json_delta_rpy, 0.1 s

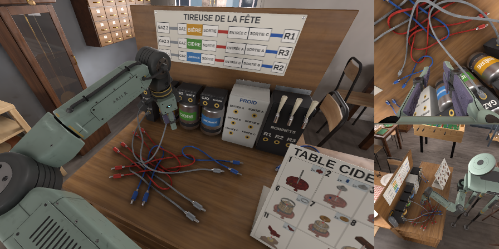R 656 271 188, 25 -2 -97, 65 75 15, 30. Base. Camera 235 33 563, 72 30 -63, 38 -92 0

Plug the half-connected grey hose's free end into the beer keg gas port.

{"arm": {"position": {"x": -5.0, "y": -22.7, "z": -12.2}, "rotation": {"roll": -0.7, "pitch": 0.5, "yaw": -4.2}}}
